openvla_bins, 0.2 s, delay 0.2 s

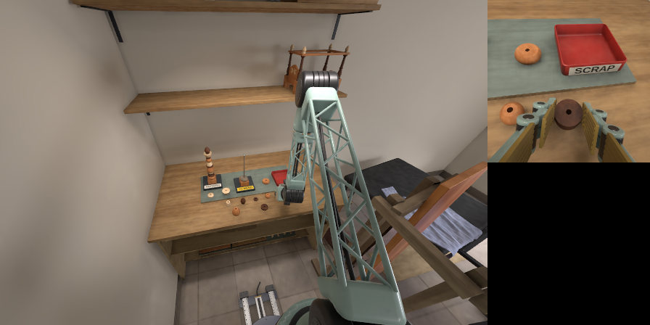R 261 219 1152, 6 19 98, 100 5 -7, 44. Base. Camera 934, 0 -78 -63

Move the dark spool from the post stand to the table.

128 128 128 128 128 128 90 128 128 128
